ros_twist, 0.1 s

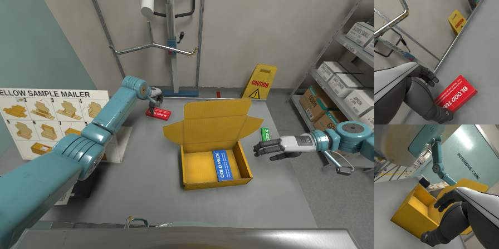R 344 -274 982, 7 47 -88, 4 88 47, 63, tips 15 8 124, 21 85 125, 5 86 125. L 643 154 923, 2 8 -100, -95 32 0, 69, tips 15 -4 124, 21 -89 125, 4 -89 125. Base. Head 0 52. Camera 114 0 1452, 61 0 -79, 0 -100 0

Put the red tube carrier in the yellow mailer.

right_twist: {linear: {x: 0.000, y: 0.000, z: 0.000}, angular: {x: 0.00, y: 0.00, z: 0.00}}
right_gripper: {position: 0.063}
right_thumb: {thumb_x: 0.000, thumb_y: 0.000, thumb_z: 0.000}
right_index: {index_x: 0.000, index_y: 0.000, index_z: 0.000}
right_middle: {middle_x: 0.000, middle_y: 0.000, middle_z: 0.000}
left_twist: {linear: {x: 0.006, y: -0.006, z: -0.089}, angular: {x: 0.00, y: 0.00, z: 0.00}}
left_gripper: {position: 0.063}
left_thumb: {thumb_x: 0.000, thumb_y: 0.000, thumb_z: 0.000}
left_index: {index_x: 0.000, index_y: 0.000, index_z: 0.000}
left_middle: {middle_x: 0.000, middle_y: 0.000, middle_z: 0.000}
cmd_vel: {linear: {x: 0.000, y: 0.000}, angular: {z: 0.00}}
head: {pan: 0.00, tilt: 0.00}
